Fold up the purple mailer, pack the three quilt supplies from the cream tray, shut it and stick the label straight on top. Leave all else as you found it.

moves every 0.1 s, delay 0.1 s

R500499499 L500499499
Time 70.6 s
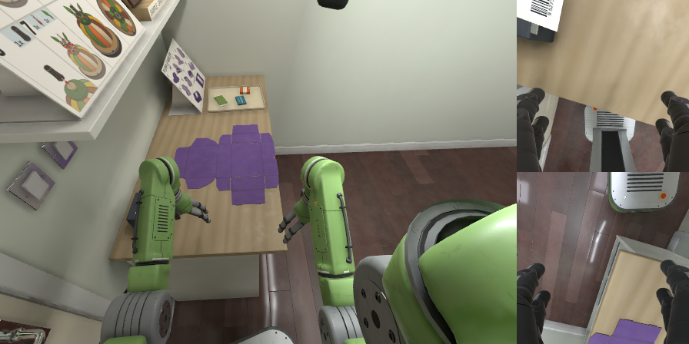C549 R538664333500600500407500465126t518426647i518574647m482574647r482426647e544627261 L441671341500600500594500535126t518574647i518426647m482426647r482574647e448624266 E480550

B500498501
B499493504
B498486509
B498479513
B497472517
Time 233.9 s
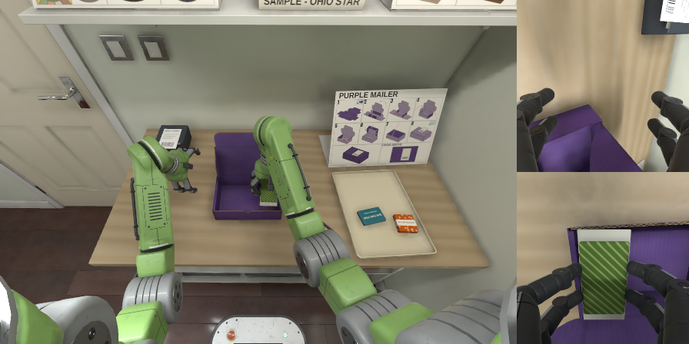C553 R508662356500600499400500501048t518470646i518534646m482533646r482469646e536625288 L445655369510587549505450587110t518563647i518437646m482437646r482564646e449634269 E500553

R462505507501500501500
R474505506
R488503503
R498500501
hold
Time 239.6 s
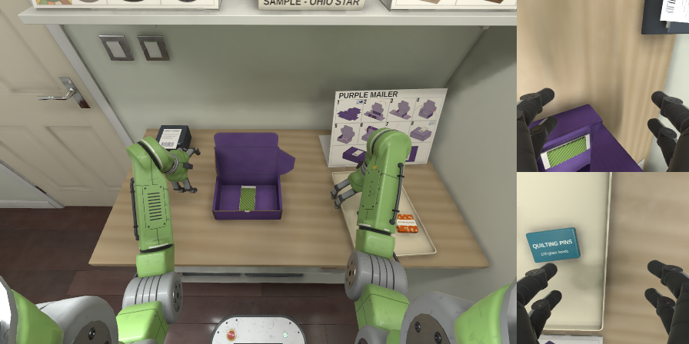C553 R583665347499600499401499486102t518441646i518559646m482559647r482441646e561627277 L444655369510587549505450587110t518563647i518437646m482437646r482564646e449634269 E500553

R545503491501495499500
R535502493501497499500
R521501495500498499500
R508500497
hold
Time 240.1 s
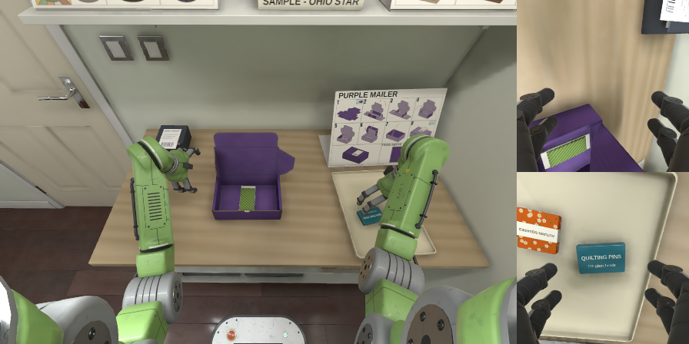C553 R601666343499600500402499479102t518441646i518559646m482559647r482441646e568626278 L444655369510587549505450587110t518563647i518437646m482437646r482564646e448634269 E500553

hold
hold
hold
hold
R498499499
hold
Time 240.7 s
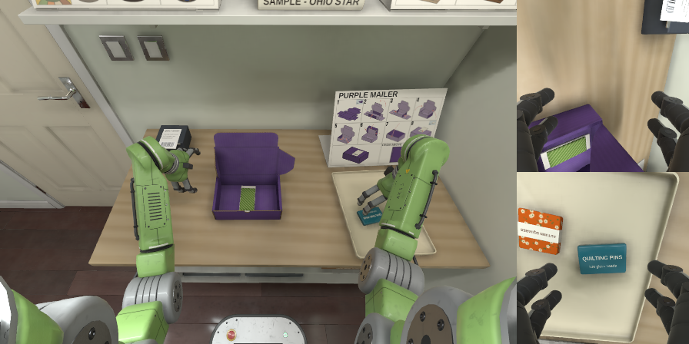C553 R601666343500600500402500479102t518441646i518559646m482559647r482441646e568626278 L444655369510587549505450587110t518563647i518437646m482437646r482564646e448634269 E500553

hold
hold
R500514498
R501528497
R502533497501499500500
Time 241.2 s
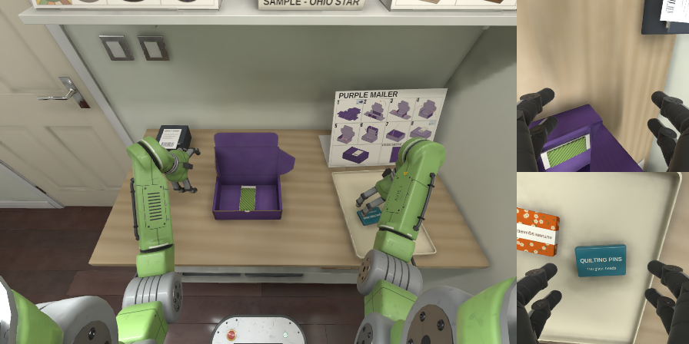C553 R601671343500600499402499479102t518441646i518559646m482559647r482441646e568627277 L444655369510587549505450587110t518563647i518437646m482437646r482564646e449634269 E500553

R501531498
R500526499
R499518499
R499509498
hold
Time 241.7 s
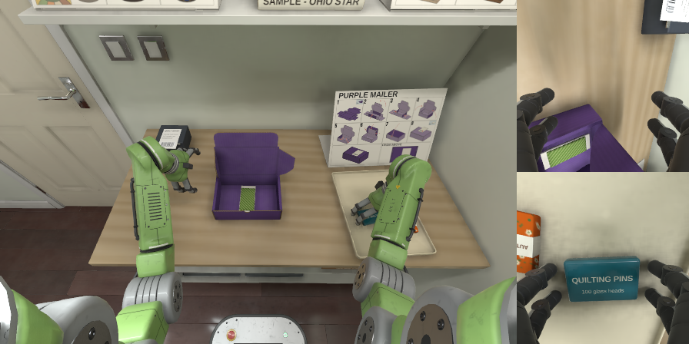C553 R601685343499600500402499479102t518441646i518559646m482559647r482441646e567633275 L444655369510587549505450587110t518563647i518437646m482437646r482564646e448634269 E500553

hold
Rt500503500i500497500m500497500r500504500
Rt500506500i500495500m500495500r500506500
Ri500494500m500495500
Ri500494500m500495500r500506500
Ri500494500m500494500r500506500
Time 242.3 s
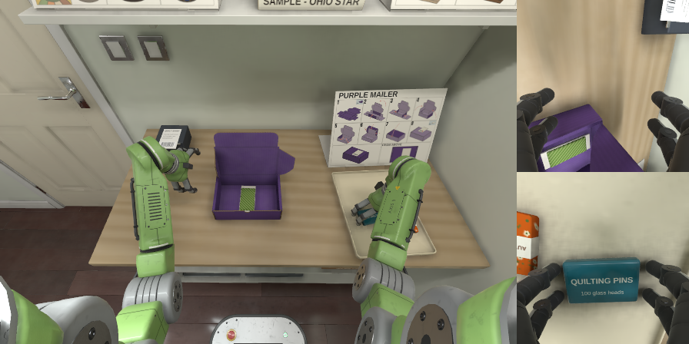C553 R601685343500600500402500479094t518445646i518555646m482555646r482445646e567634274 L444655369510587549505450587110t518563647i518437646m482437646r482564646e449634269 E500553

Rt500501500i500494500m500494500r500506500
Rt500503500i500494500m500494500r500506500
Rt500504500i500494500m500494500r500506500
Rt500504500i500494500m500499500r500502500
Rt500504500i500499500
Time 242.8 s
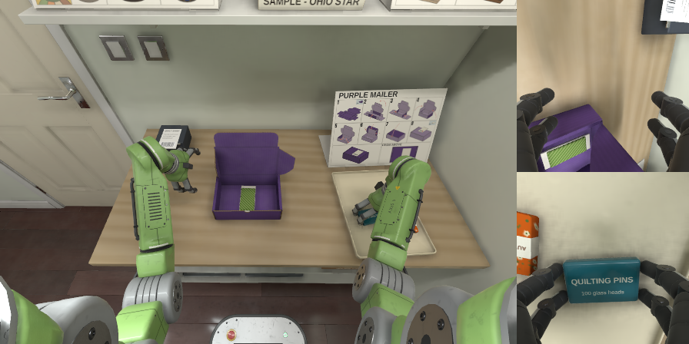C553 R601685343500600500402500479084t518449646i518549646m482549646r482450646e567634274 L444655369510587549505450587110t518563647i518437646m482437646r482564646e449634269 E500553

Ri500492501m500491501r500509501
Rt500513500i500478499m500477499r500523499
Rt500522498i500464494m500464494r500536494
Rt500525498i500462493m500462493r500539493
Ri500463493
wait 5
R498480500
R494462500500501500500
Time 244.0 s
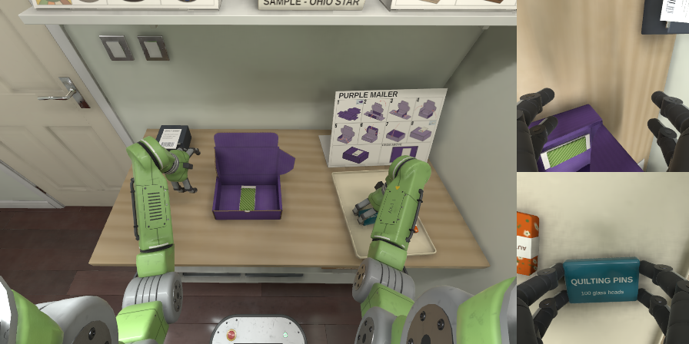C553 R601684342500600500402500479079t518451647i518546646m482547646r482452646e567633275 L444655369510587549505450587110t518563647i518437646m482437646r482564646e449634269 E500553

R482462502500503500500
R468473504500504500500
R458481506500506500500
R453485506500507500500e484491499 Le500501501
R451486506500507501500
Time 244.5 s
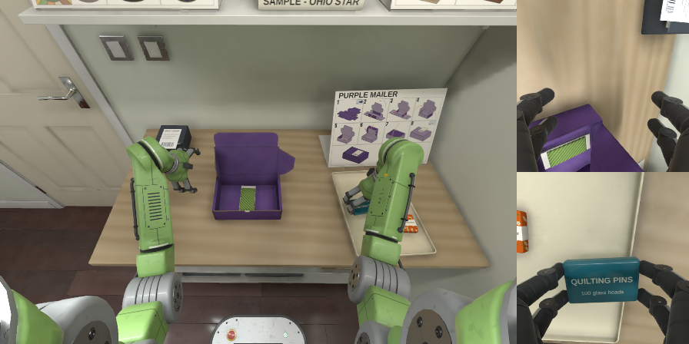C553 R587669345500600501401501486078t518451647i518546646m482547646r482452646e563630275 L444655369510587549505450587110t518563647i518437646m482437646r482564646e449634269 E500553

R451487506500506501500
R451488505500506501500
R452488506500506501500
R452490507500505501500
R451493507499503501500
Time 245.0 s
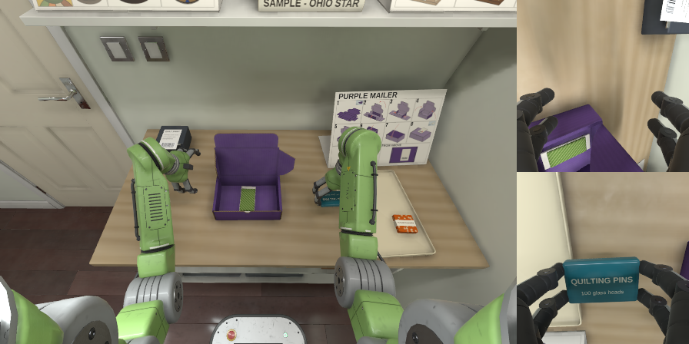C553 R560663348500600501400500498078t518451647i518546646m482547646r482452646e555627275 L444656369510587549505450587110t518563647i518437646m482437646r482564646e449635269 E500553

R451496507
R451498507
R452499507
R451499507501500501500
R451500507
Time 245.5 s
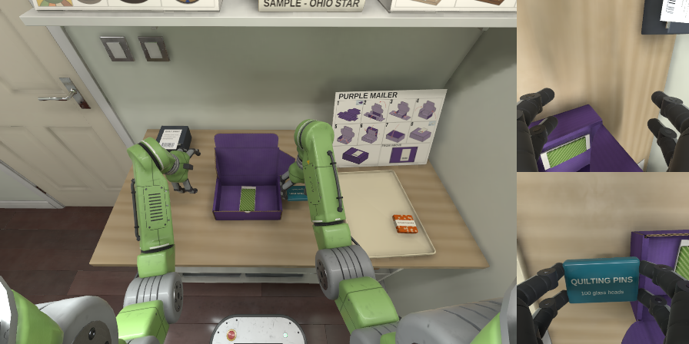C553 R533662353500600500400500500078t518451647i518546646m482547646r482452646e546626281 L445656369510587549505450587110t518563647i518437646m482437646r482564646e449635269 E500553

R451500506
R451499506
R451499506
R452502506
R455504507
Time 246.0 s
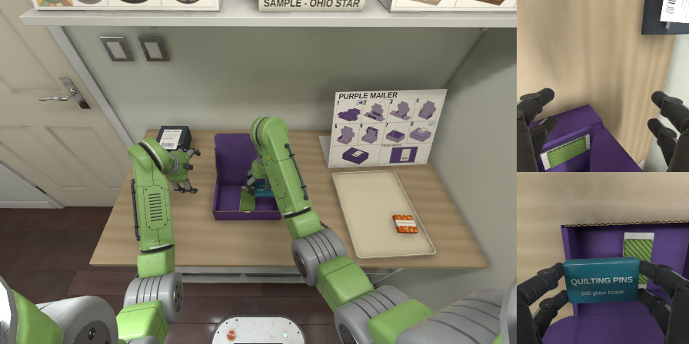C553 R506662357500600500400500500078t518451647i518546646m482547646r482452646e535625288 L445656368510587549505450587110t518563647i518437646m482437646r482564646e449635269 E500553

R464505507
R475505506
R488502503
hold
R502499499
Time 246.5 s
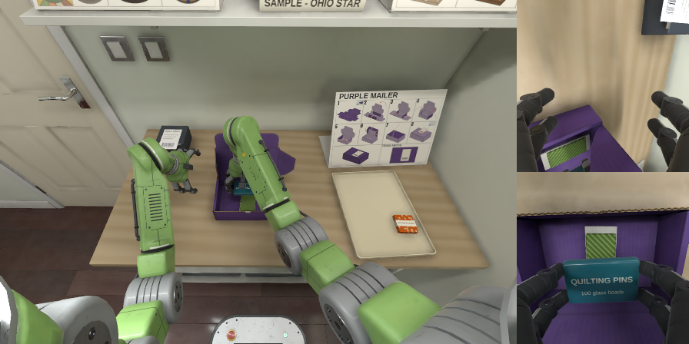C553 R491665360500600500400500500078t518451647i518546646m482547646r482452646e526623293 L445656368510587549505450587110t518563647i518437646m482437646r482564646e449635269 E500553

hold
R501502499
R501513500
R500525500
R501531499
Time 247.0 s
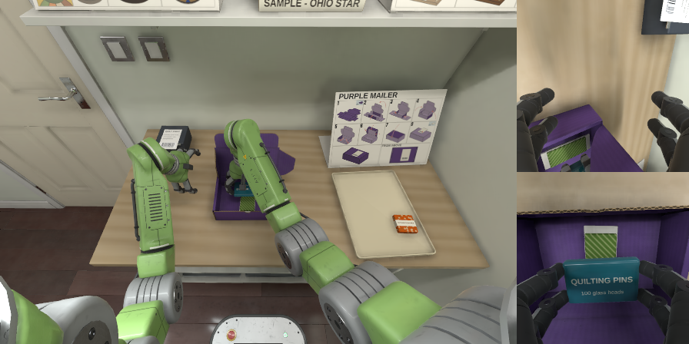C553 R491669360500600500400500500078t518451647i518546646m482547646r482452646e526624293 L445656368510587549505450587110t518563647i518437646m482437646r482564646e449635269 E500553

R501530498
R501524499
R501517499t500518498i500472496m500472496r500529496
R501509499t500506500i500490500m500490500r500510500
Rt500499500i500501500m500501500r500499500
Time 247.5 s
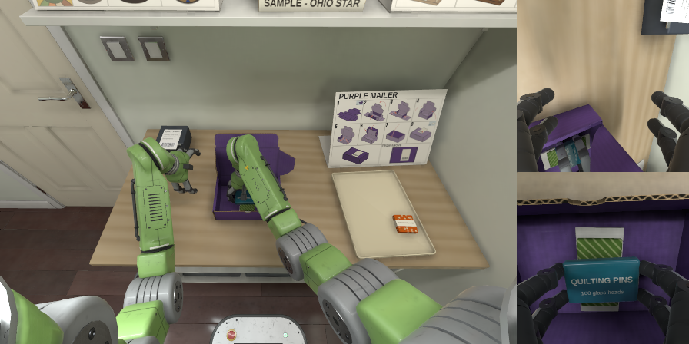C553 R491683360500600500400500500079t518451647i518546646m482547646r482452646e527627292 L445656368510587549505450587110t518563647i518437646m482437646r482564646e449635269 E500553

Rt500499500i500501500m500501500r500499500
Rt500499500i500502500m500502500r500499500
Rt500498500i500502500m500502500r500499500
Rt500495500i500506500m500505500r500495500
Rt500496500
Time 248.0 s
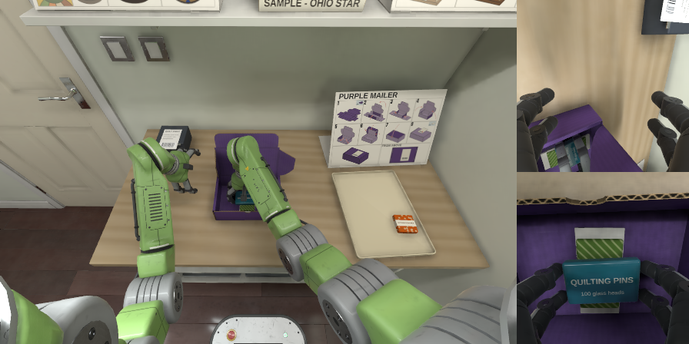C553 R491683360500600500400500500085t518448647i518550646m482550647r482449646e527627291 L445656368510587549505450587110t518563647i518437646m482437646r482564646e449635269 E500553

Rt500499500r500497500
hold
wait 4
R502499499
hold
hold
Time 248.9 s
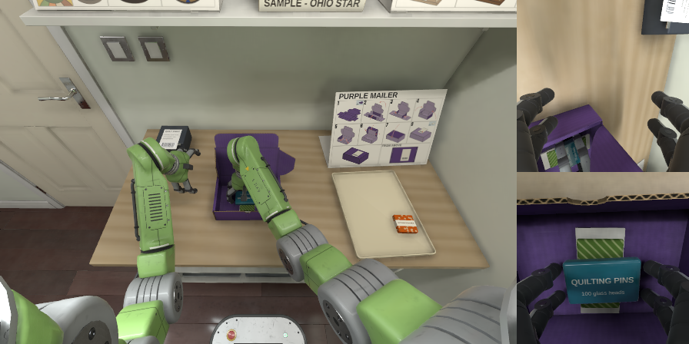C553 R491683360500600500400500500092t518446647i518554646m482554647r482446646e527627291 L445656368510587549505450587110t518563647i518437646m482437646r482564646e449635269 E500553

hold
R501478499
R502458498t500503500i500497500m500497500r500503500
R509455497t500506501i500494501m500494501r500507501
R518463494t500502500i500498500m500498500r500503500
R531474491t500504500i500493500m500494500r500507500
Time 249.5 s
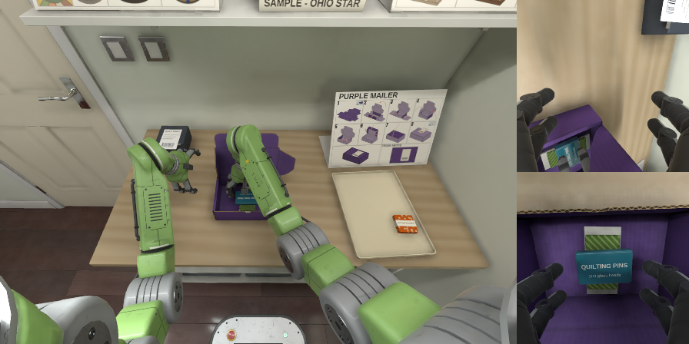C553 R493670359499600501400499500087t518449647i518552647m482552647r482448646e528626292 L445656368510587549505450587110t518563647i518437646m482437646r482564646e449635269 E500553

R543484489t500499500i500501500m500501500r500499500
R549492490
R551496493499500499500i500503500
R551498494
R551499495
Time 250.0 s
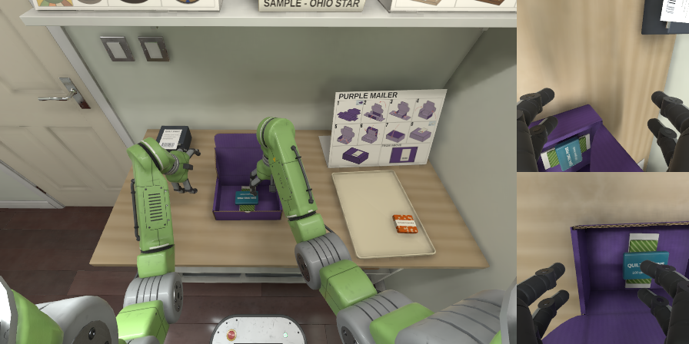C553 R514661355499600501400499500085t518449647i518551647m482551647r482450647e538627286 L445656369510587549505450587110t518563647i518437646m482437646r482564646e449635269 E500553

R551500495
R551500495500498499500
R551500493500491499500
R550501491500484499500
R549502490500480499500
